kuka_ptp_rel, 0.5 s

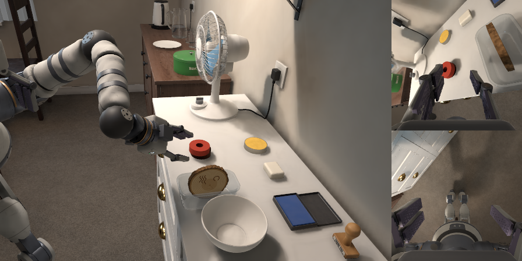R joints 164 6 86 68 -43 -108 69, 343 4 1091, 0 0 -100, 0 -100 0, 120. L joints 152 24 44 88 -98 -96 69, 532 345 925, 22 77 -60, 44 -63 -65, 52. Torso joints 369. Camera 889 -194 1371, -44 73 -52, 84 54 5

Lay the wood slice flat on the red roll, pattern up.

R: PTP_REL {A1 -0.29, A2 0.08, A3 -0.11, A4 0.31, A5 -0.03, A6 0.27, A7 0.05}
L: PTP_REL {A1 1.39, A2 2.77, A3 7.76, A4 -0.62, A5 2.49, A6 3.71, A7 11.40}
SET_torso({t1 1.4})
